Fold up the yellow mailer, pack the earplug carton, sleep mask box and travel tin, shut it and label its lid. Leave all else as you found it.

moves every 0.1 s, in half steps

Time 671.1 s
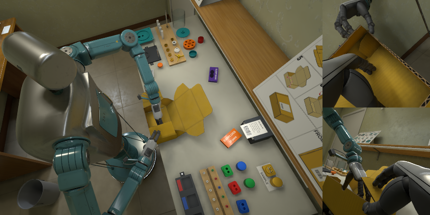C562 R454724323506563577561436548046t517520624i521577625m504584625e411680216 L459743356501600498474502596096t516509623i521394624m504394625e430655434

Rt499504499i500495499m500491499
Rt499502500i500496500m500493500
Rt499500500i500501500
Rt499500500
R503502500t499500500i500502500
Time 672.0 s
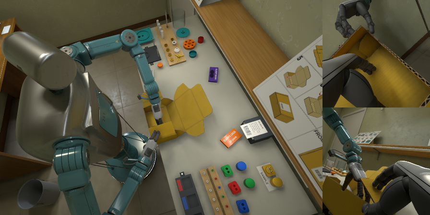C562 R454724323506563577560436548045t516517624i521576625m505578625e411680216 L459743356501600498474502596096t515509623i521394624m504394625e430655434

Rm500498500
hold
Lt501498500
hold
hold
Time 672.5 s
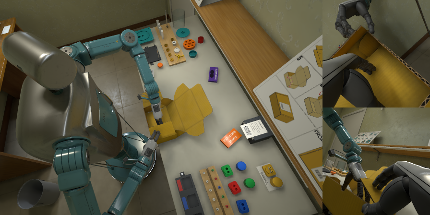C562 R454724323506563577560436548045t516517624i521576625m505578625e411680216 L459743356501600498474502597096t516509622i521394624m504393625e430655434

hold
Lt501499501
hold
hold
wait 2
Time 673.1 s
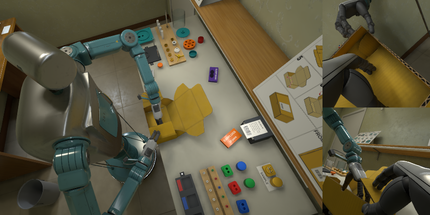C562 R454724323506563577560436548045t516517624i521576625m505578625e411680216 L459743356501600498474502597096t516509623i521394624m504394625e430655434

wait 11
Lt500498500
hold
hold
hold
hold
hold
Lt501498501
Lm498502502
hold
